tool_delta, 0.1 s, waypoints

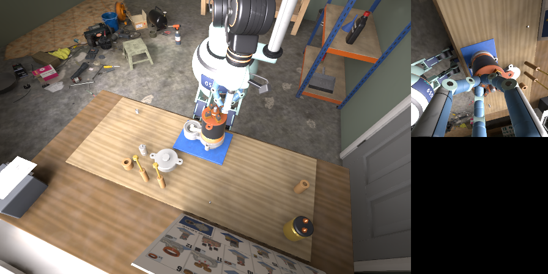R 74 432 414, -9 99 -6, -91 -11 -40, 3, tips 0 -7 144, 10 4 146, -10 4 146. Base. Camera 1438, 3 82 57, 100 -4 0

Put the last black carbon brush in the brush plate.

R498500496500500500497t500503498i488498494m512498494 B499500500
